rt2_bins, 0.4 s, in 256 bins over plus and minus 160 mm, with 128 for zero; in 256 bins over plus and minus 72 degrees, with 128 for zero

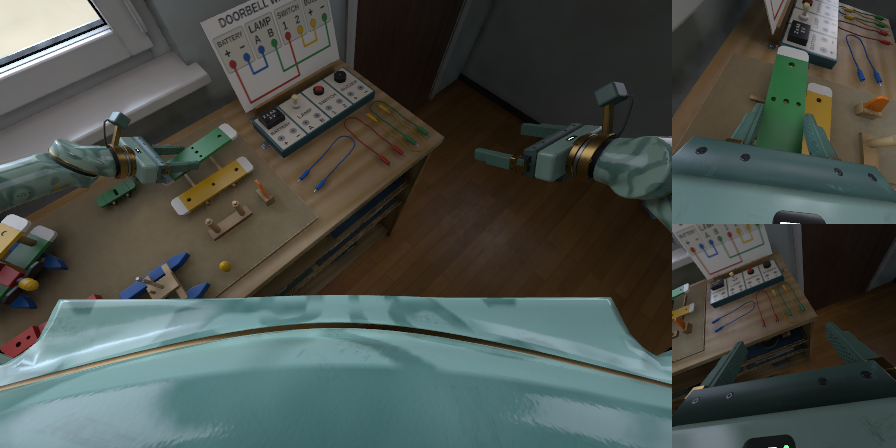R 454 -322 1020, 71 41 -57, 50 -86 0, 110. L 528 368 882, 56 -54 -63, -70 -71 -1, 55. Base. Camera 104 0 1421, 41 0 -91, 0 -100 0

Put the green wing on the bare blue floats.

0 128 128 128 128 128 128 0 105 69 166 123 122 147 151 128 128 128
